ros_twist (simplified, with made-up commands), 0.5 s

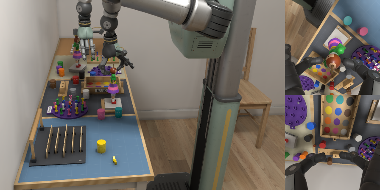R 509 -330 192, 0 1 -100, -17 99 0, 28, tips 0 -24 129, 23 102 130, 0 22 131, -23 102 129. L 380 -102 179, -9 -3 -100, 84 54 -9, 42, tips 0 31 129, 23 -96 135, 0 -28 130, -23 -97 134. Base. Camera 479 1218 723, -16 -88 -44, -99 16 5

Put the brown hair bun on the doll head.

right_twist: {linear: {x: 0.019, y: -0.025, z: -0.034}, angular: {x: 0.00, y: -0.03, z: -0.44}}
right_gripper: {position: 0.021}
right_thumb: {thumb_x: 0.000, thumb_y: 0.000, thumb_z: 0.000}
right_index: {index_x: 0.000, index_y: 0.000, index_z: -0.001}
right_middle: {middle_x: 0.000, middle_y: -0.005, middle_z: 0.000}
right_ring: {ring_x: 0.000, ring_y: 0.000, ring_z: -0.002}
left_twist: {linear: {x: 0.000, y: 0.000, z: 0.071}, angular: {x: 0.00, y: 0.00, z: 0.00}}
left_gripper: {position: 0.039}
left_thumb: {thumb_x: 0.000, thumb_y: -0.003, thumb_z: 0.000}
left_index: {index_x: 0.000, index_y: -0.005, index_z: -0.004}
left_middle: {middle_x: 0.000, middle_y: 0.003, middle_z: 0.000}
left_ring: {ring_x: 0.000, ring_y: -0.005, ring_z: -0.004}
cmd_vel: {linear: {x: 0.000, y: 0.000}, angular: {z: 0.000}}
